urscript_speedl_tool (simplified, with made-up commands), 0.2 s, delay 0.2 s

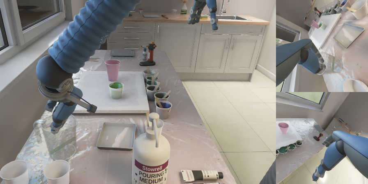R 360 205 1264, 0 100 0, -48 0 88, 154, tips 26 -17 196, 37 167 199, 7 168 200, -22 168 194. L -266 466 647, -41 91 4, -11 0 -99, 0, tips 27 -58 198, 29 -93 201, 11 -70 119, -18 -64 106. Camera 595, 1 45 89, 100 -3 0

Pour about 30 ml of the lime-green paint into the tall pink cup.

right: speedl(in_tool([0.000, 0.000, 0.000, 0.00, 0.00, 0.00]), a=5)
right: rq_move(0)
right: set_thumb([0.000, 0.000, 0.000])
right: set_index([0.000, 0.000, 0.000])
right: set_middle([0.000, 0.000, 0.000])
right: set_ring([0.000, 0.000, 0.000])
left: speedl(in_tool([-0.070, -0.026, -0.182, 0.00, 0.00, 0.00]), a=5)
left: rq_move(255)
left: set_thumb([0.000, 0.000, 0.000])
left: set_index([0.000, 0.000, 0.000])
left: set_middle([0.000, 0.000, 0.000])
left: set_ring([0.000, 0.000, 0.000])
